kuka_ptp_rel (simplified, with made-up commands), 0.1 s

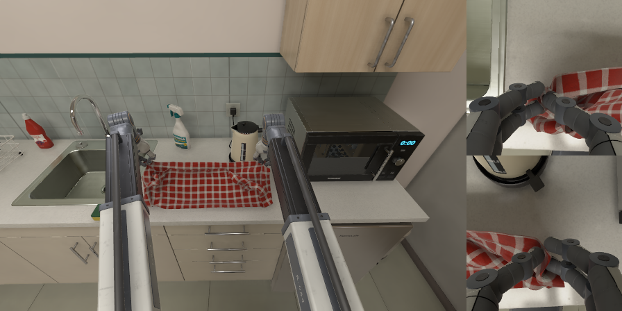R joints -14 101 222 -1 -84 94, 733 -9 174, 28 5 -96, 17 -99 0, 0, tips 0 -8 144, 12 8 146, -12 6 145. L joints 30 102 204 6 -86 70, 645 492 179, 27 5 -96, 18 -98 0, 0, tips 0 7 144, 12 -8 145, -12 -8 146. Torso joints 691. Camera 46 15 763, 76 13 -63, 16 -99 0

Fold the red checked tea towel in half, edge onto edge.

R: PTP_REL {A1 0.17, A2 1.77, A3 0.6, A4 0.06, A5 -0.37, A6 -0.18}
L: PTP_REL {A1 0.03, A2 1.81, A3 0.8, A4 0.43, A5 -0.61, A6 0.17}
L: GRIP(0.4)
